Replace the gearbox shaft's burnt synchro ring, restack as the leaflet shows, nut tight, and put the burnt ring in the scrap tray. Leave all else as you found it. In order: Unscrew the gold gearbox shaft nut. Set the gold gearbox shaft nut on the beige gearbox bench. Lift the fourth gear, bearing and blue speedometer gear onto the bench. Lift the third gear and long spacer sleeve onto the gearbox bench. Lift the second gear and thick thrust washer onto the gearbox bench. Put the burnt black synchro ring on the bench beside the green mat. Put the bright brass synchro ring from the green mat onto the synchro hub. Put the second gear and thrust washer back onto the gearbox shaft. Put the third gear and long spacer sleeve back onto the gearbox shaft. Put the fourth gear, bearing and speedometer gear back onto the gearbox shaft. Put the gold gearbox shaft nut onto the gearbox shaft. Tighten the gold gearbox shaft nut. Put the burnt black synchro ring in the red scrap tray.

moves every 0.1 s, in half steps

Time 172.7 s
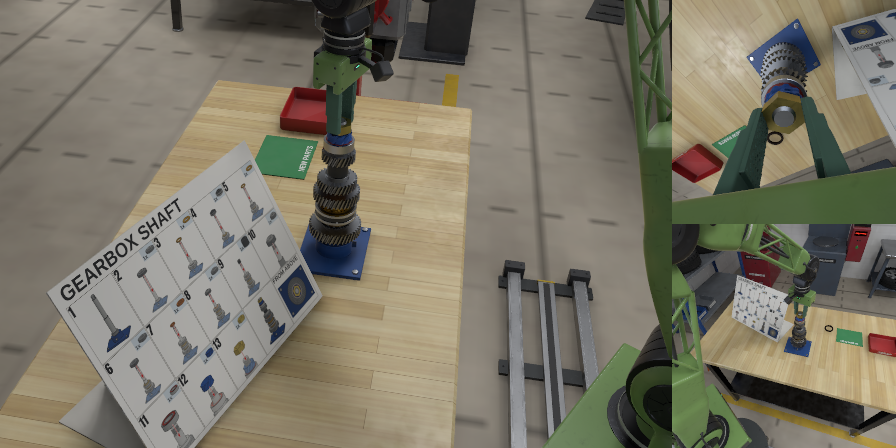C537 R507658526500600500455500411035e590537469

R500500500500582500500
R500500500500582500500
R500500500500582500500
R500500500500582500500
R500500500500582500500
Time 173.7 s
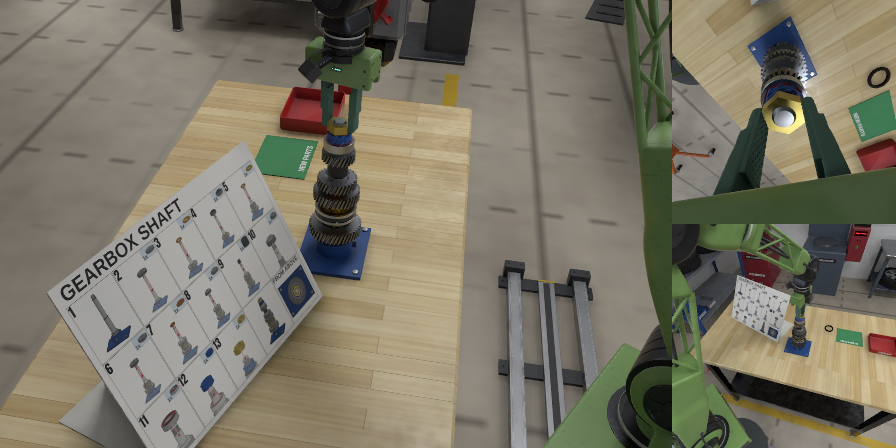C537 R507658526500600500409500541035e590537469

R500500500500582500500
R500500500500582500500
R500500500500582500500
R500500500500572500500
R500500500500542500500
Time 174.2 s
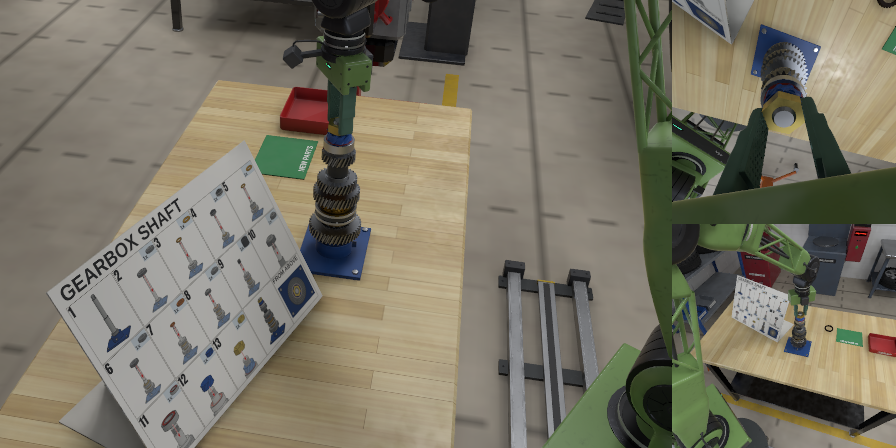C537 R507658526500600500463500593035e590537469

hold
hold
R500500500500506500500
R500500500500510500500
R500500500500510500500
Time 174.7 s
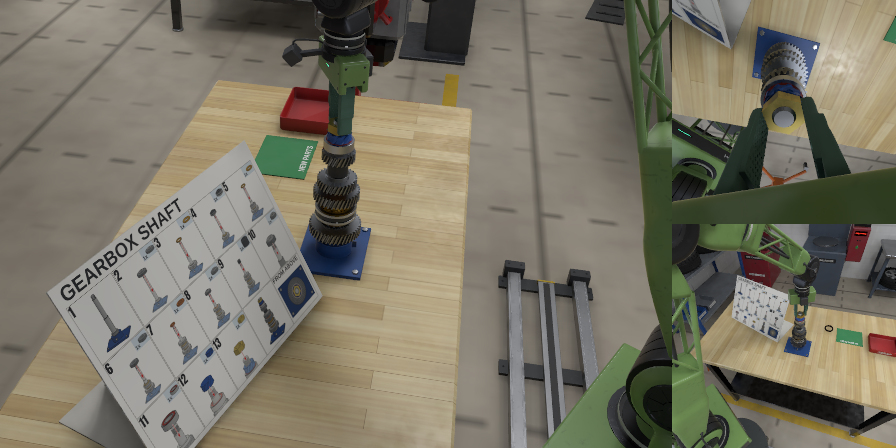C537 R507658526500600500468500595035e590537469

R500500500500510500500
R500500500500510500500
R500500500500510500500
R500500500500510500500
R500500500500512500500
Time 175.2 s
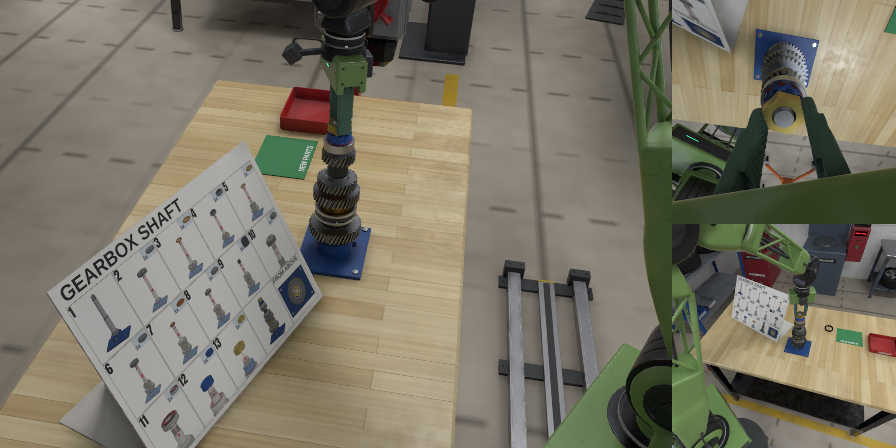C537 R507658526500600500475500597035e590537469

R500500500500512500500
R500500500500510500500
R500500500500512500500
R500500500500514500500
R500500500500500500500
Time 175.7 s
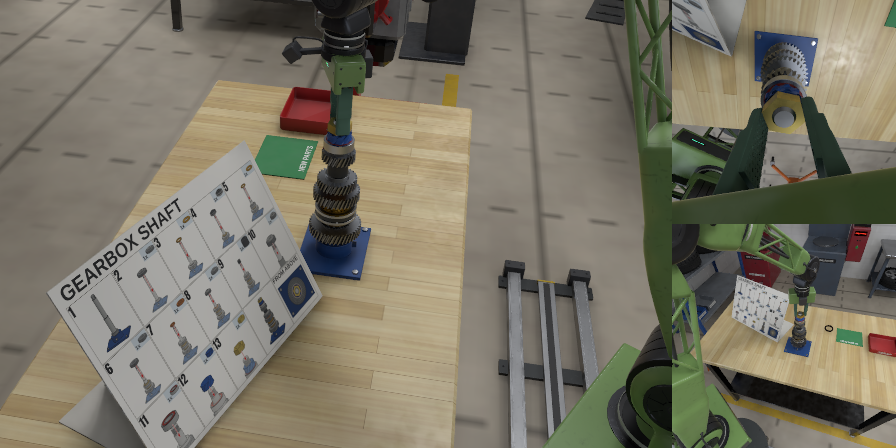C537 R507658526500600500479500598036e590537469

hold
hold
hold
hold
R500500500500500500515
hold
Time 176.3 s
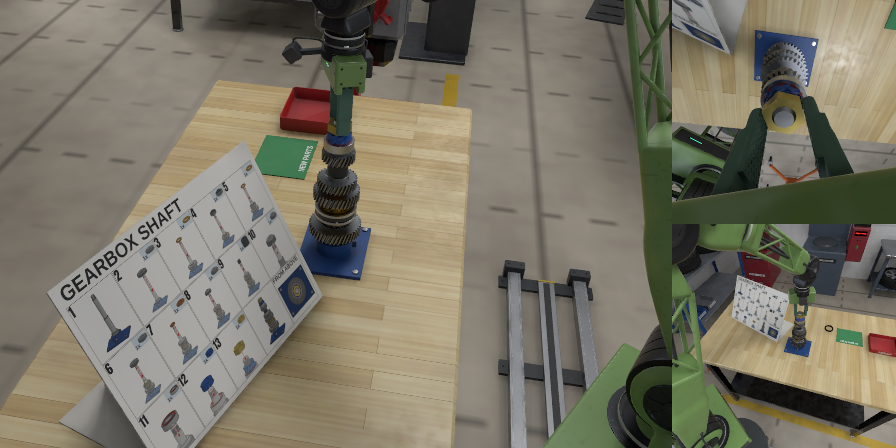C537 R507658526500600500477500597042e590537469

hold
hold
hold
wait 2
R500482500500500500530
R500462502
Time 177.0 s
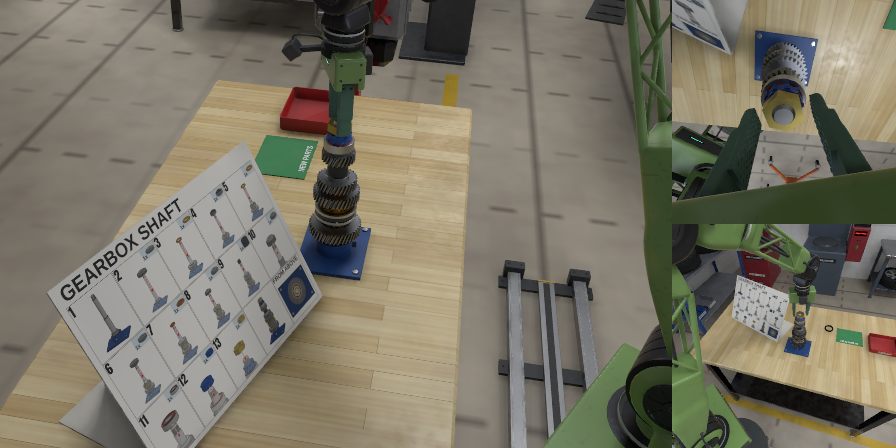C537 R507655526500600500477500597056e590537468

R495446507
R483444518
R464460539
R447482559
R433498575
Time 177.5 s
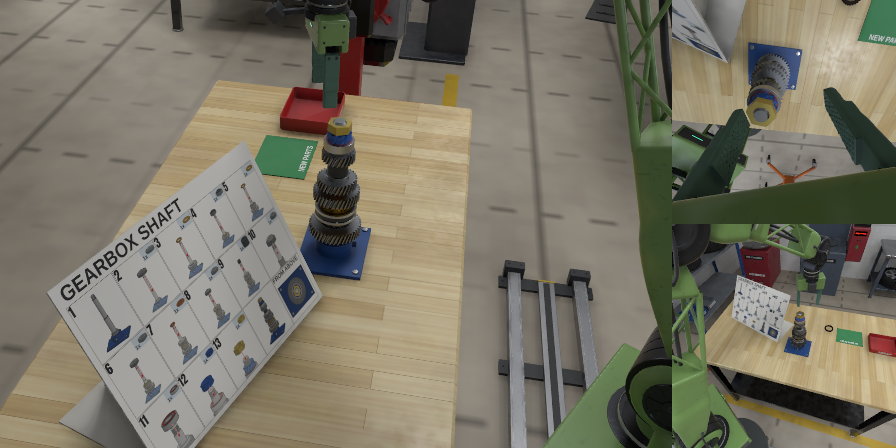C537 R498645536500600500477500597080e587538471

R430502581
R428504583
R426506582
R428518581
R433534577
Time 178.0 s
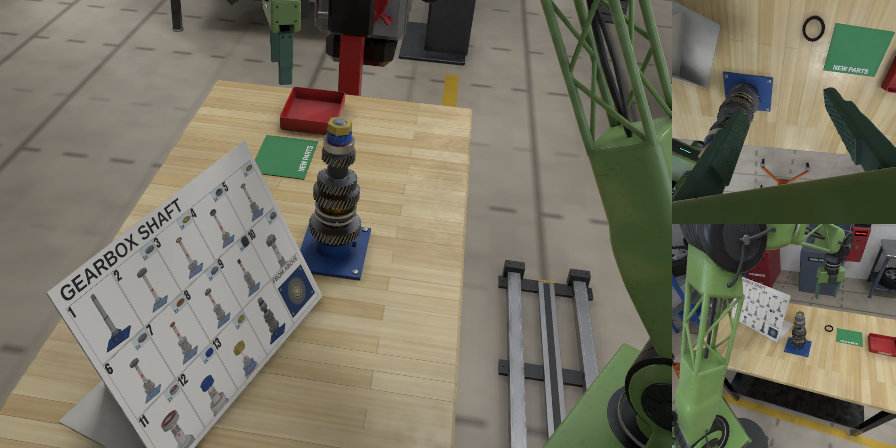C537 R481646555500600499477501597080e569550488

R442558567
R452578554
R464592539
R474602529
R481606524
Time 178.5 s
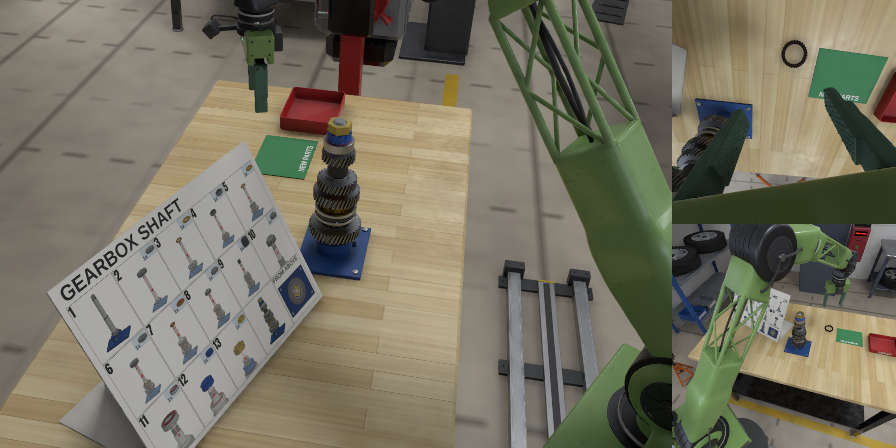C537 R469670569500600500477500597080e554563502

R481606522
R483606520
R486606516
R488604514
R490598511
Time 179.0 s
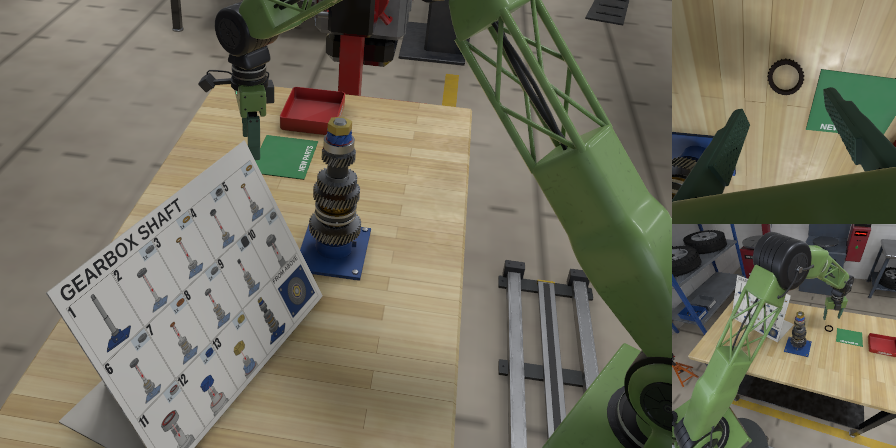C537 R465696574500600500477500597080e543575511

R495578503
R500552500
R500524500
hold
hold
hold
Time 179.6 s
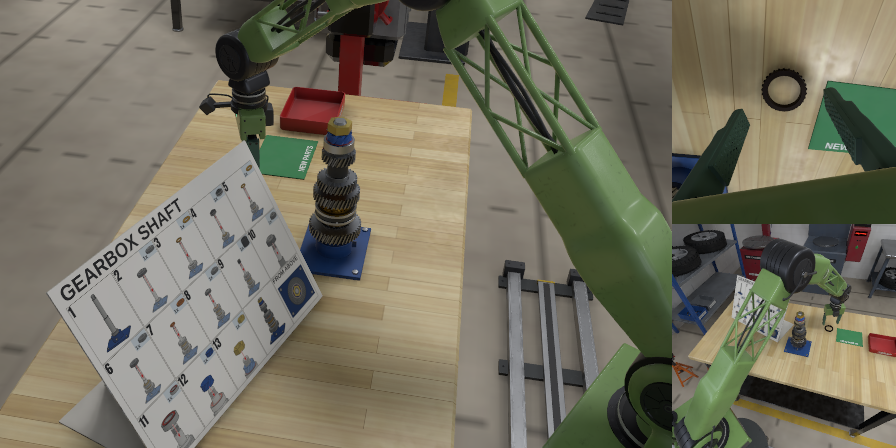C537 R464709574500600500477500597080e539580515

R500514500500500500488
R500528500
R500544500
R500550500
R500544500
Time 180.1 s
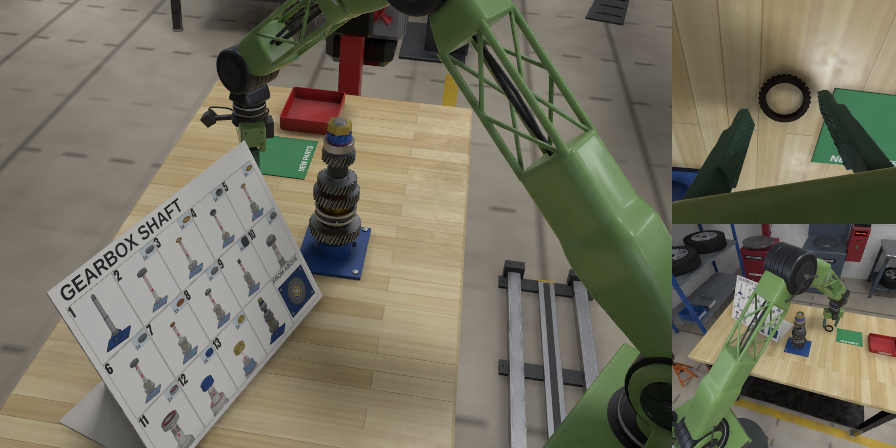C537 R464717574500600500477500597068e536584517

R500530500
R502514500
R500506500
hold
hold
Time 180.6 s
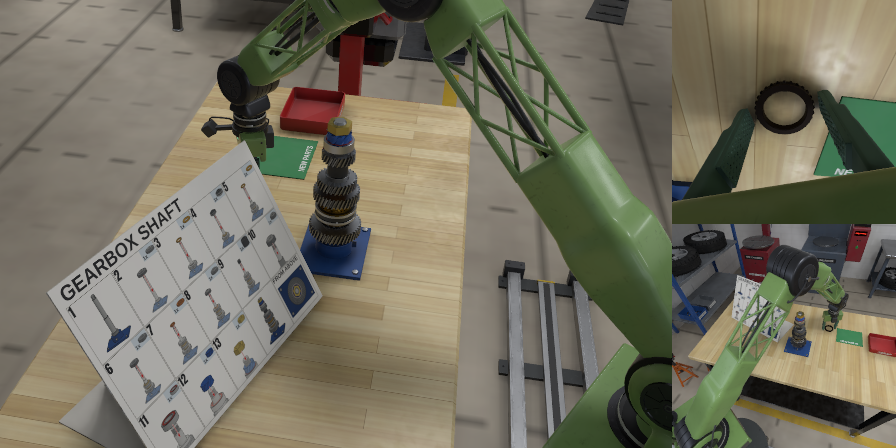C537 R464721574500600500477500597068e535585518

R500500500500500500460
R500500500500500500460
R500500500500500500460
R500500500500500500460
R500500500500500500490
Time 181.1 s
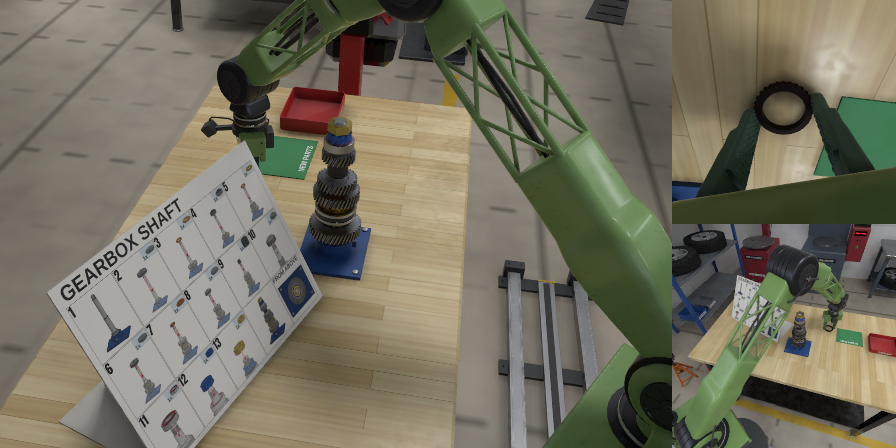C537 R464721574500600500477500597054e535585518

R500500500500500500490
R500500500500500500490
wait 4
R500482500
R502460502
R505432511
R509418525
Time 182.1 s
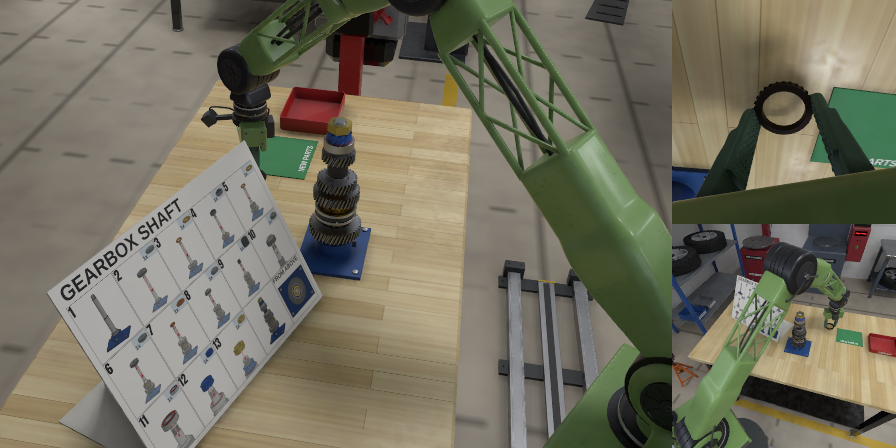C537 R465713575500600500477500597054e538582516

R519426551
R528448575
R534476592
R538490600
R540500605
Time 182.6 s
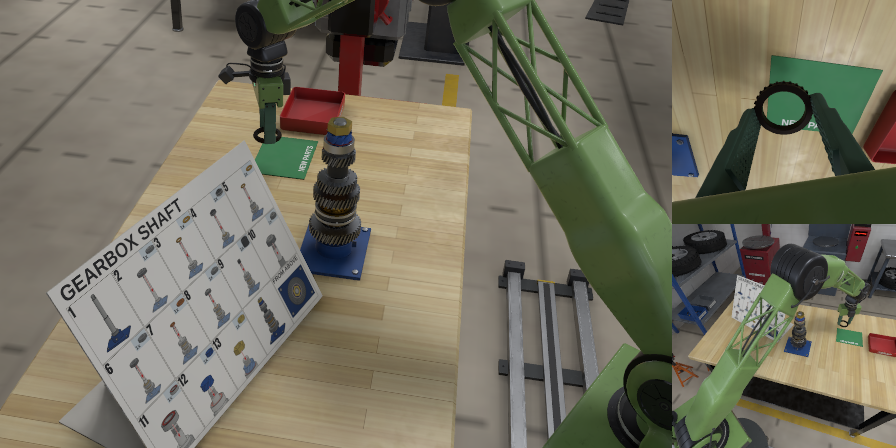C537 R472701595500600500477500597054e545582525

R540502605
R538500602
R538502602
R538500604
R540500605
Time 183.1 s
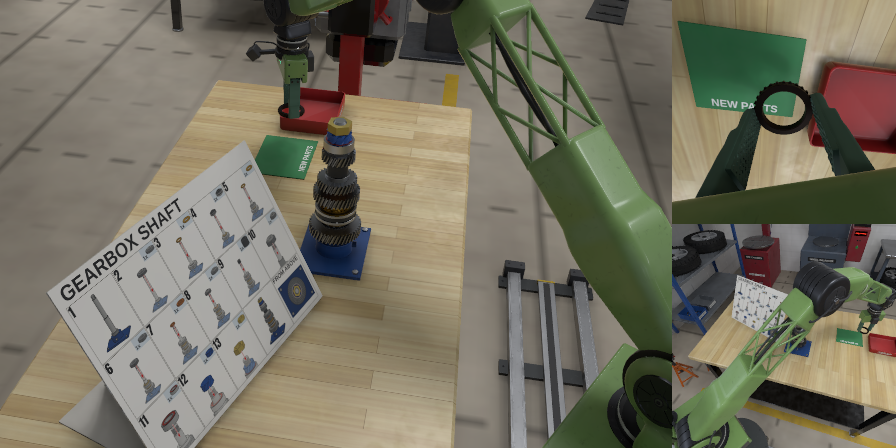C537 R483701623500600500477500597054e550592541

R540500603
R538502600
R534504590
R528510575
R518520547
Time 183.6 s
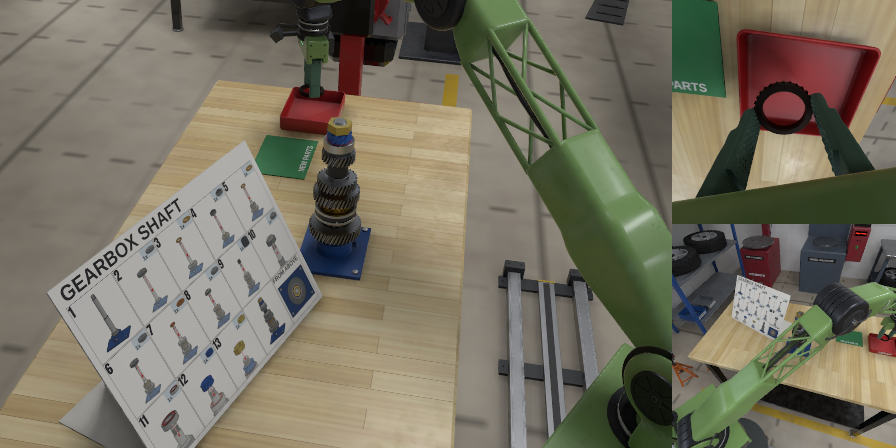C537 R492702648500600499477501597054e554605557

R507528523
R501522506
hold
hold
hold
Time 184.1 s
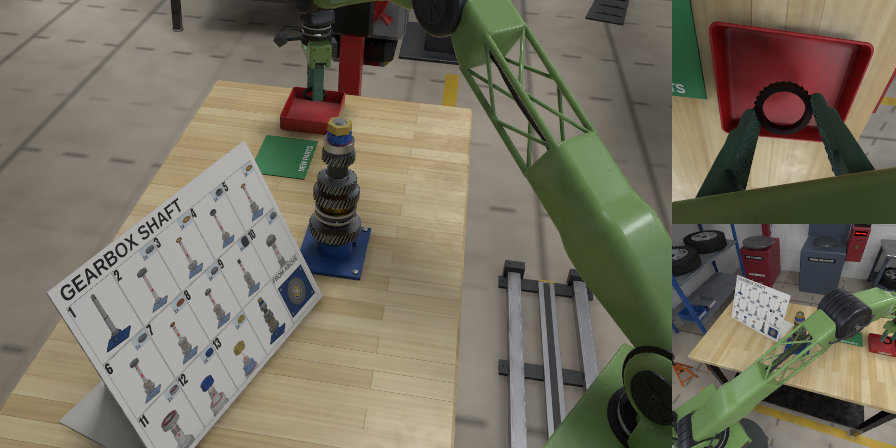C537 R493706651500600500477500597054e554609559

R500516500
R500534500
R500552500
R500556498
R500546500
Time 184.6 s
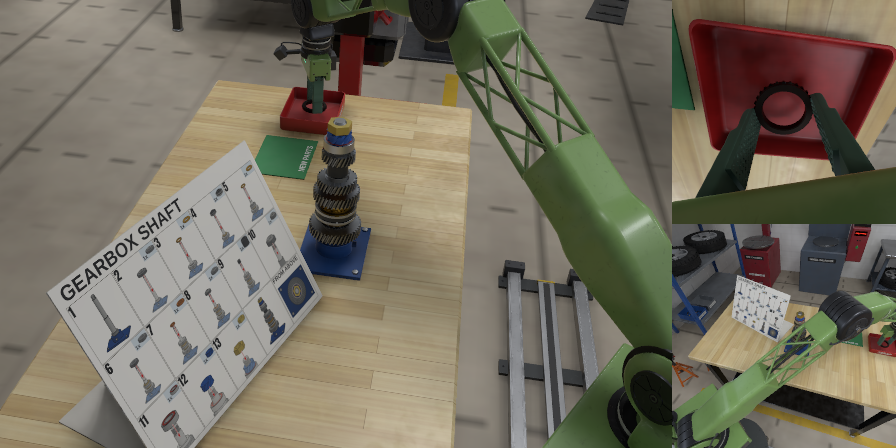C537 R493716651500600500477500597054e553612561

R500530500
R500512500
hold
R500500500
hold
R500500500500500500512
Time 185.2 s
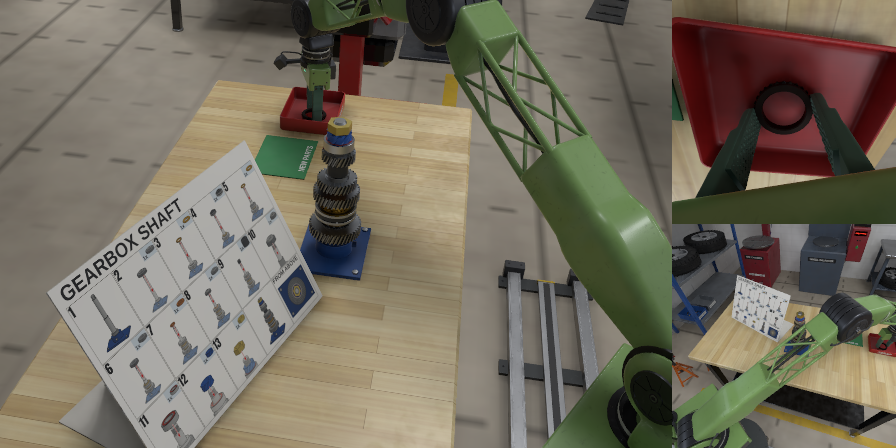C537 R493720651500600500477500597054e553614562

hold
hold
hold
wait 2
R500484500
R500462500
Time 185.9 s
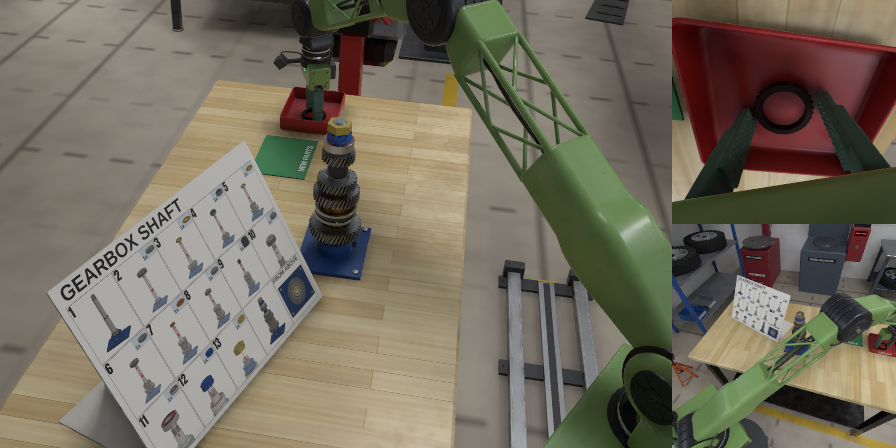C537 R493720651500600500477500597066e553613561

R500432498
R500414500
R500404500
R500406500
R500426500
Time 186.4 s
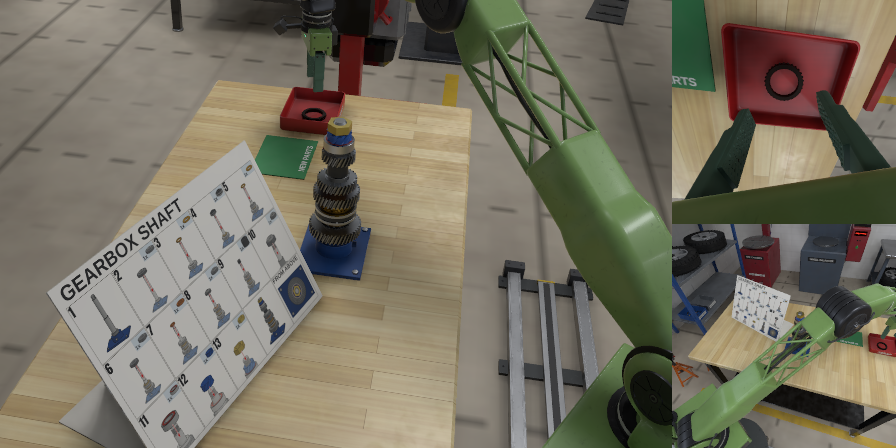C537 R493697651500600500477500597066e555606557

R500452500
R500476500
hold
hold
hold
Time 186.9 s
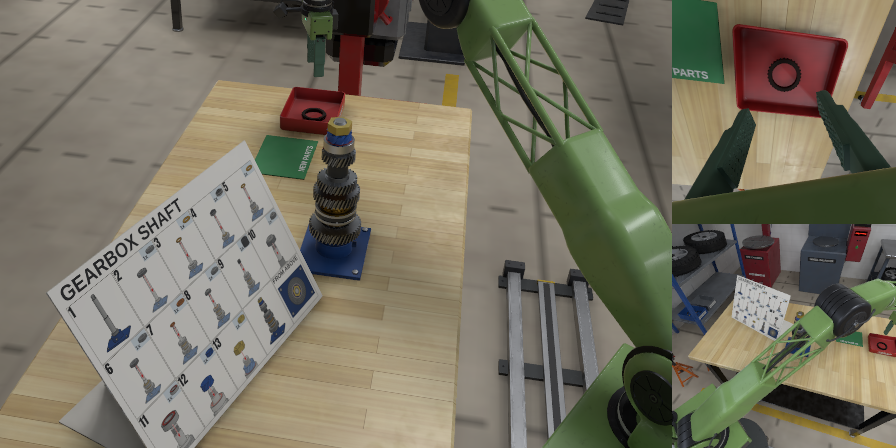C537 R493690651500600500477500597066e556604556

hold
hold
hold
hold
hold
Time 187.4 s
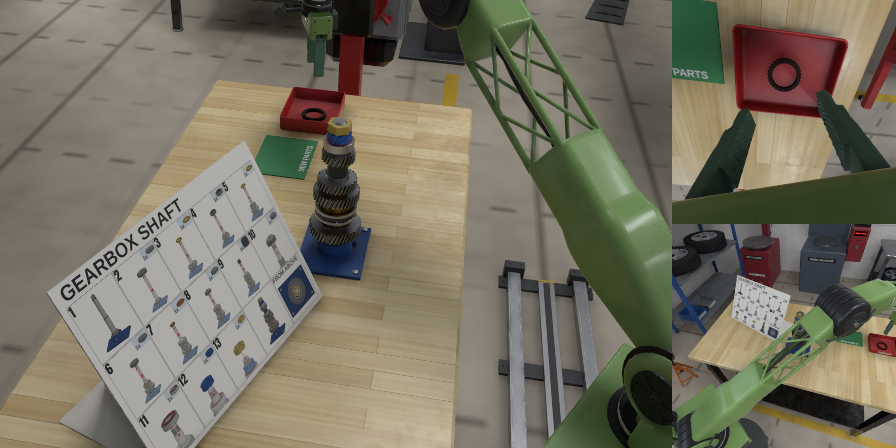C537 R493690651500600500477500597066e556604557

hold
hold
hold
hold
hold
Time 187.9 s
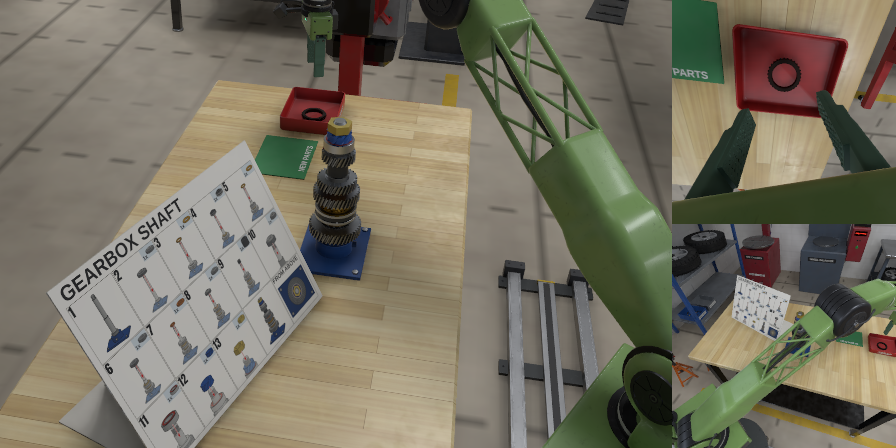C537 R493690651500600500477500597066e556604557

done
